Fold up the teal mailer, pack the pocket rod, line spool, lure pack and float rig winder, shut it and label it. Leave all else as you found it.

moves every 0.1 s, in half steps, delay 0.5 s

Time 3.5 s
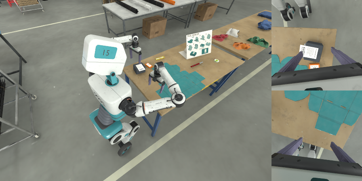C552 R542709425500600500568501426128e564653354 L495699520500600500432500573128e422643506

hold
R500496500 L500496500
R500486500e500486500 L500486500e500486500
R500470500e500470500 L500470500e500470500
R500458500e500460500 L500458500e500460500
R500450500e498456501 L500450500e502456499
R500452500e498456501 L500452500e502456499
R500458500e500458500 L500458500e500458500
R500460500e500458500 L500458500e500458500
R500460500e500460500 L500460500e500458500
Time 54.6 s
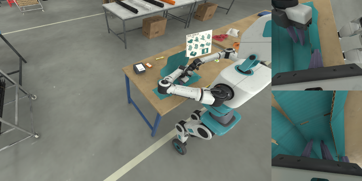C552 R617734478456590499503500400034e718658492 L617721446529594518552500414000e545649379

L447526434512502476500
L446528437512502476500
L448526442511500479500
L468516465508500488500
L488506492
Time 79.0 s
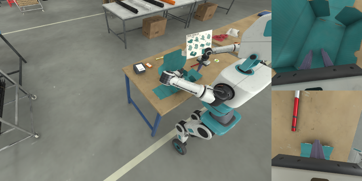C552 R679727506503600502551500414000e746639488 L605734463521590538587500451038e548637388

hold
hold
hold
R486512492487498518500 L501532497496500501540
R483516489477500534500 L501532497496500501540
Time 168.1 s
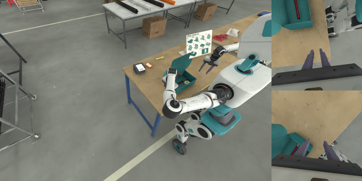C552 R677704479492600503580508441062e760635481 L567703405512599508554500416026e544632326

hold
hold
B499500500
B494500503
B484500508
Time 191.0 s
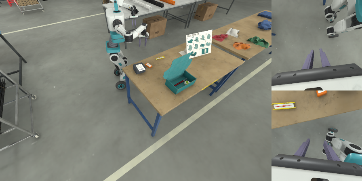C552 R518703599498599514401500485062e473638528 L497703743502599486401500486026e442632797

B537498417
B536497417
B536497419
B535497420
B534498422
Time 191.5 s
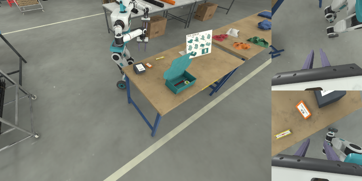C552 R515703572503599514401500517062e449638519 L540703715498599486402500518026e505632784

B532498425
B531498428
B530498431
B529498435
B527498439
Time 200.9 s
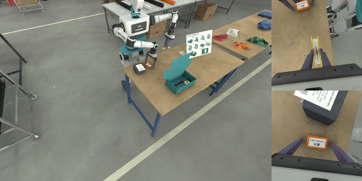C552 R538735543483598488440500580126e484646522 L593703592488599493449500586029e620633670

hold
R500498500500500500460
R500498500500500500460
R501500502500500500460
hold
R500500500500500500460
R500500500500500500460
R500500500500500500490
R500500500500500500490
R500500500500500500490
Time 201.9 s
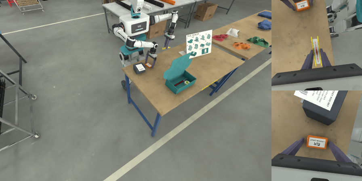C552 R538735543483598488440500580092e484646522 L593703592488599493449500586029e620633670

hold
R500488500
R500466500
R500444500
R500428500
R498438501
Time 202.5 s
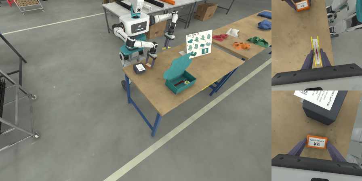C552 R538735543483598488440500580089e484646522 L593703592488599493449500586029e620633670

hold
R500494500
hold
R500500500
hold
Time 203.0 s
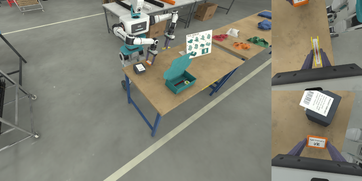C552 R537721543484598487440500580089e482638521 L593703592488599493449500586029e620633670

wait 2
R458474486504502494500
R416450470507504489500e389462450
R401440465508506486500e365460453
R400440467509506490500e361472467
R402442466509506490500e356478481
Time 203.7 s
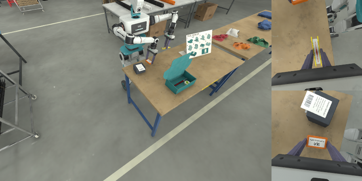C552 R537720543483598488440500580089e482637521 L593703592488599493449500586029e620633670

R399448465509506490500e349486495
R394466463509504490500e346498511
R392482464509504490500
R390496462509504490500
R387506461509504490500
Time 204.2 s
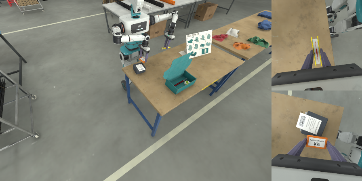C552 R513705534495600495444502583089e446629511 L593703592488599493449500586029e620632670

R387512461510506488500
R395512465509506490500
R434506478505502496500
R480502493500500500500
hold
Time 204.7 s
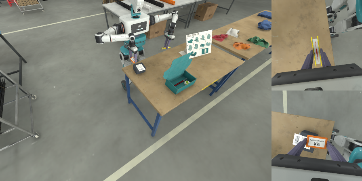C552 R483701523507600503447501585089e403634520 L593703592488599493449500586029e620633670

hold
hold
hold
B495500494
B487500483
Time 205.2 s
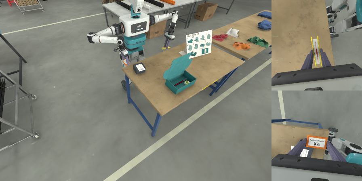C552 R468703518512599507449500586089e387638532 L593703592488599493449500586029e620632670

B478501470
R494498502 B470501459
L498500501 B463501449
B457502441
L497498499 B452503434
B448504429
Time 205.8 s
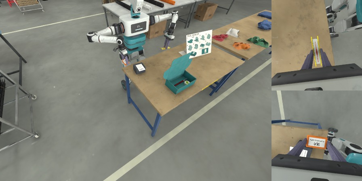C552 R463703522512599507452500588089e380638541 L590703591488599494452500588029e619632667

B446504425
B445504424
B446504426
B448503429
B452503434
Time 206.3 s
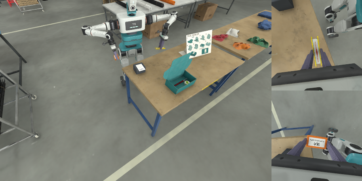C552 R430703551513599504473500596089e353638591 L569703591487599497472500596029e614632657

R500500500 B457503440
L502502499 B463502449
B471501459
B479501470
L501500497 B487500482
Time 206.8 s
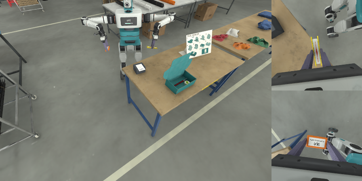C552 R399703598514599499501500600089e336638658 L544703597487599500501500600029e606632648

R503500497 L502500499 B495500493
L502500499
hold
hold
hold
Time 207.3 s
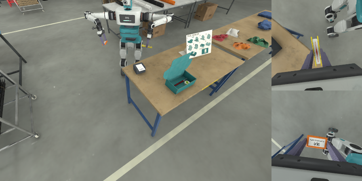C552 R388703628514599497517501599089e335638692 L531703603487599502517500599029e601632644

hold
B502500495
B505500486
B507500475
B509500466
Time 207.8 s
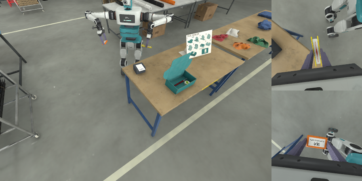C552 R388703629513599497517500598089e335638692 L531703603486599502517500598029e602632645

B512500458
R498500501 L497500499 B515499451
B517499444
B519499437
B520499432
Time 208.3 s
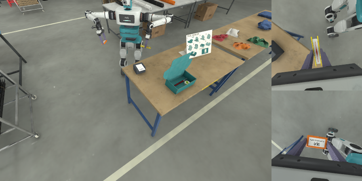C552 R384703631513599497523500597089e335638699 L525703598487599503523500597029e597632633

B521498428
B522498424
B523498421
R501500502 B524499421
B524499421
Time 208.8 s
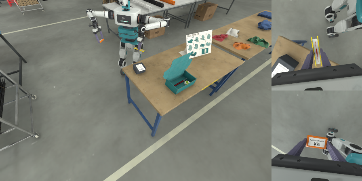C552 R369702644512599494543500590089e335638721 L500703581488599506543500590029e576632598

B523498423
B522498425
B521498428
B519499433
B518499439
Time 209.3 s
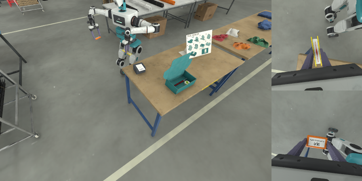C552 R353703665510599490568500574089e344638749 L459703566490599509568500574029e536632560

B516499445
R499500498 B514499452
B511500461
B509500470
L502500499 B507500479
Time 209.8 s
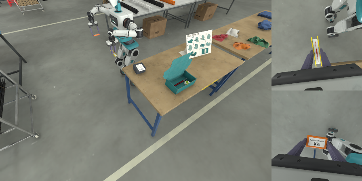C552 R344703689507599488585500552089e358638772 L419703565493599512585500552029e493632538

B504500488
R499500498 L502500499
hold
hold
hold
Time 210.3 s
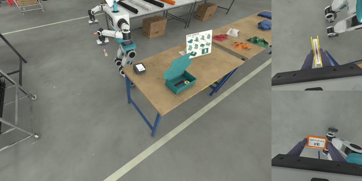C552 R343703703505599487592500538089e368638781 L397703568495599513592500538029e469632531

hold
B501500501
B504500503
B509500506
B513500510
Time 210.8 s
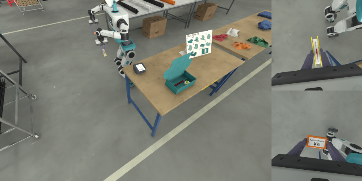C552 R342703703505599487593500537089e368638781 L396703569495599513593500537029e468633531

B516500513
B520500515
B524501517
B527501520
R499500498 B530501524
L502500499 B533501526
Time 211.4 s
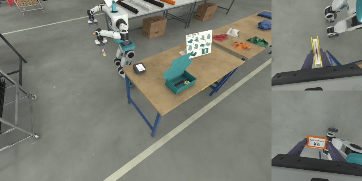C552 R338703699505599487592500539089e360638777 L394703566495599513592500539029e467632529

B537501528
B541501531
B544501534
B546501536
B549502538
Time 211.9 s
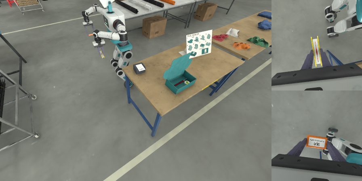C552 R322703684506599488589500546089e337638763 L389703556493599512589500546029e465633525

B552502540
R499500498 B555502542
B557502544
B560502546
B562503547
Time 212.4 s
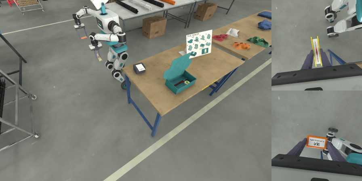C552 R299703658508599489582500557089e302638736 L382703539492599511582500557029e461633518

B564503549
B566503550
B567503552
B569504553
B570504554
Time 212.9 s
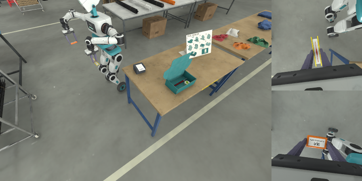C552 R275703619510599490571500570089e264638696 L377703516490599510571500570029e458633508

B571503555
B572503555
B573504556
B574504557
B574504557
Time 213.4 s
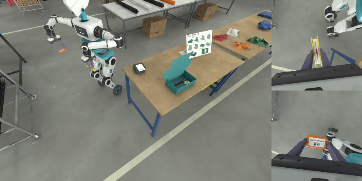C552 R255703568511599492556500583089e229638640 L375703487489599507556500583029e457633495

B574504557
B575504557
B575504557
B574504557
B573504556
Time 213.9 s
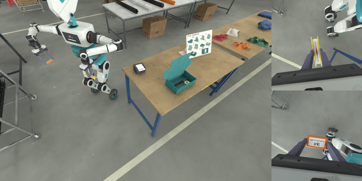C552 R245703509513599495536500593089e204638574 L380703457487599505536500593029e458633482

B572503555
B571503555
B570503554
B569504553
B568504552
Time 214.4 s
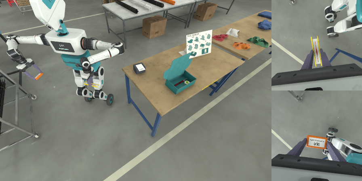C552 R249703449514599498515500599089e194638503 L392703427486599502515500599029e462633469

B566503551
B564502549
B562502548
B560503546
B558503544
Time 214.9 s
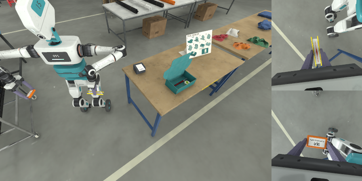C552 R264703394514599501494500600089e199638436 L409703402486599499494500600029e468633458

B555502542
B552502540
B550502538
B547501536
B544501534
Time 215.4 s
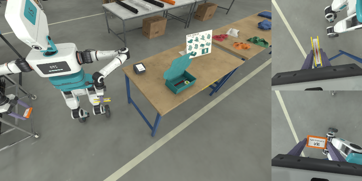C552 R287703348513599503476500597089e215638379 L428703384487599497475500597029e476633450

B541501532
B538501529
B534501526
B530501524
B527501521
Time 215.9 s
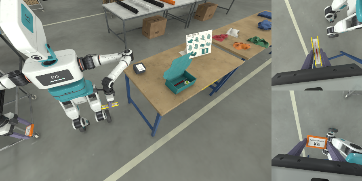C552 R312703315513599505461500592089e235638336 L445703371487599495461500592029e482633444

B524500518
R498500501 L499500498 B521500515
B517500513
B512500510
B508500507
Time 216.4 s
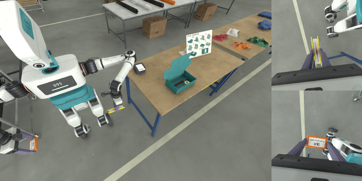C552 R331703295512599507452500588089e252638309 L458703365488599493452500588029e488633441

B505500504
hold
hold
hold
hold
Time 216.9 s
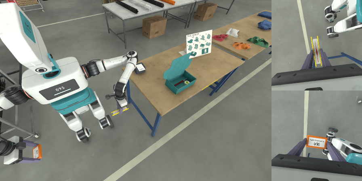C552 R341703286512599507448500585089e261638297 L465703362488599493447500585029e490632440

hold
hold
B503500501
B508500502
B514500503
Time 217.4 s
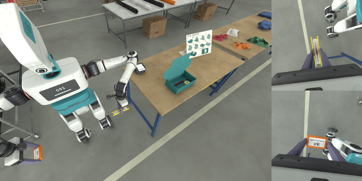C552 R342703285512599507447500585089e261638297 L465703362488599493447500585029e490632440

B519500504
B524500506
B529500507
B534500508
B538500508
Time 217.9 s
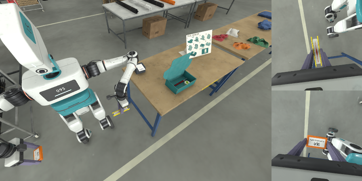C552 R344703283512599507447500585089e263638293 L467703359489599493447500585029e492632438

B542501509
B546501511
B550501512
B554500513
B557500513
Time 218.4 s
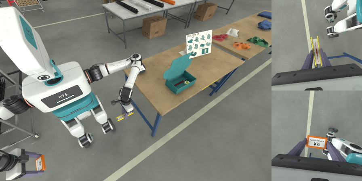C552 R357703268512599507444500583089e275638276 L477703348489599492444500583029e500632427

B560501514
B563501514
B566501515
B568501516
B569501516
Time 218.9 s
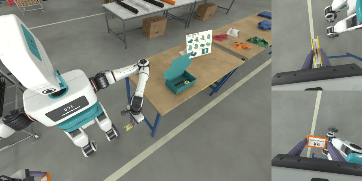C552 R378703244511599508441500580089e296638249 L495703330489599492441500580029e514632409

B570501516
B572501517
B573501517
B573501517
B573501517
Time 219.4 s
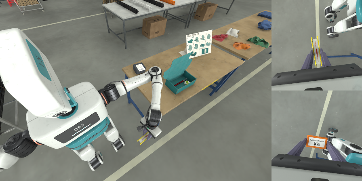C552 R408703215511599509436500577089e326638215 L519703307490599491436500577029e533632388

B572501517
B572501517
B571502516
B569501516
B567501516
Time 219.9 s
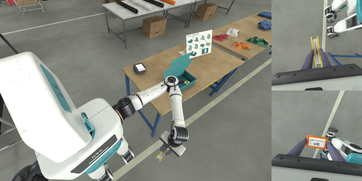C552 R442703185510599509431500572089e360638179 L547703284490599491431500572029e556632366

B565501515
B563501514
B560501514
B556501513
B553500512
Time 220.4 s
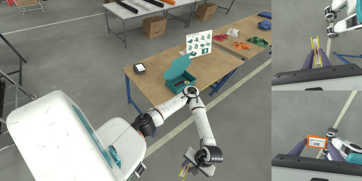C552 R477703158509599510427500568089e396638147 L575703264491599490427500568029e579632346

B550500512
B546500511
B541501509
B537501508
B532500508
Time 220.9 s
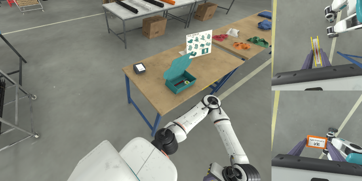C552 R507703137509599510423500564089e427638122 L600703248491599489423500564029e599632330

B528500507
B523500505
B518500504
B512500503
B507500502
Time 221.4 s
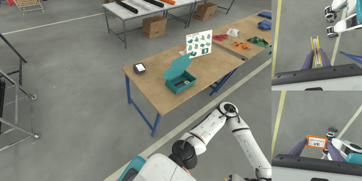C552 R529703124508599511421500561089e449638106 L618703238492599489421500561029e613632320

hold
hold
hold
B501500501
B504500504
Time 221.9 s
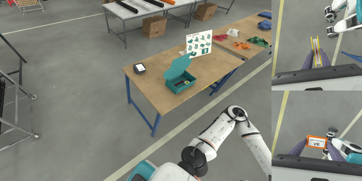C552 R537703119508599511420500560089e457638100 L624703235492599489420500560029e619632316

B507500508
B510500513
B513500517
B516500520
B519501524
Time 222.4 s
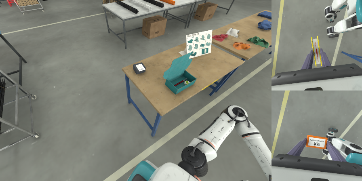C552 R538703119508599511420500560089e458638099 L625703235492599489420500559029e619632317

R502500499 B522501529
L501500502 B525501533
B528501536
B531501539
B534501543
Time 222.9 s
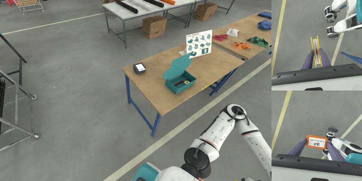C552 R552703116508599512416500554089e474638092 L630703238493599488416500554029e619633319

B537501547
B539502550
R501500502 B541502553
B544502557
B546503560
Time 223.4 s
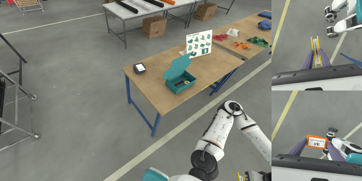C552 R582703114506599512409500541089e508638079 L641703247495599487409500541029e618633325

R502500499 B548503562
L499502503 B551503565
B553503568
B555503570
B556504572
